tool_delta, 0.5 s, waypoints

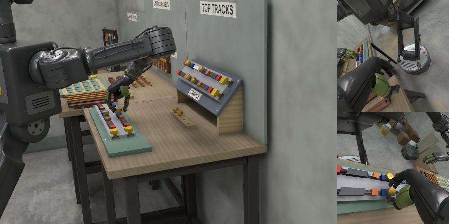R -218 449 1628, 0 100 0, -98 0 18, 27, tips 14 26 124, 24 67 125, 6 69 125, -9 41 58, -22 40 53. L -556 450 1909, 0 100 0, -20 0 98, 30, tips 15 -24 124, 24 -69 125, 6 -70 125, -10 -40 66, -21 -39 60. Base. Camera 516, -2 28 96, 100 6 0

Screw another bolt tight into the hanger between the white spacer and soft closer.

R499502499500500380503t501498500i500501500m500501500r500500506l501499505 L501501500t500500500i500500500m500500500r500500500l500500500 B500500500
